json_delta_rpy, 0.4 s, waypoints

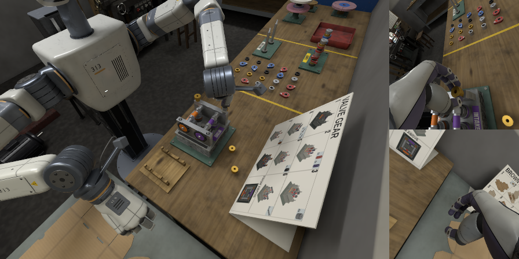R 563 -284 136, 0 0 -100, 100 5 0, 24, tips 15 27 124, 23 66 126, 7 67 125, -9 40 66, -21 39 59. L 551 143 165, 0 0 -100, 42 -91 0, 18, tips 15 -29 124, 24 -63 125, 6 -63 125, -9 -40 61, -21 -39 55. Camera 766 -271 657, -40 44 -80, 80 60 -6

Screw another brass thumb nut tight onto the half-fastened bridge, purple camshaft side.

{"right": {"position": {"x": -0.1, "y": -0.6, "z": -0.4}, "rotation": {"roll": -0.1, "pitch": -0.1, "yaw": 0.0}, "thumb": {"thumb_x": 0.2, "thumb_y": 0.3, "thumb_z": -0.2}, "index": {"index_x": 0.0, "index_y": -0.1, "index_z": 0.0}, "middle": {"middle_x": 0.0, "middle_y": 0.1, "middle_z": 0.0}, "little": {"little_x": -0.2, "little_y": 0.5, "little_z": -0.6}}, "left": {"rotation": {"roll": 0.1, "pitch": 0.1, "yaw": -44.7}, "grip": 0.04, "thumb": {"thumb_x": -1.0, "thumb_y": -9.0, "thumb_z": -2.0}, "index": {"index_x": -0.5, "index_y": 3.0, "index_z": -0.7}, "middle": {"middle_x": -0.2, "middle_y": 4.3, "middle_z": -1.6}, "ring": {"ring_x": -0.9, "ring_y": -1.0, "ring_z": -4.3}, "little": {"little_x": 0.0, "little_y": -0.5, "little_z": -3.1}}}
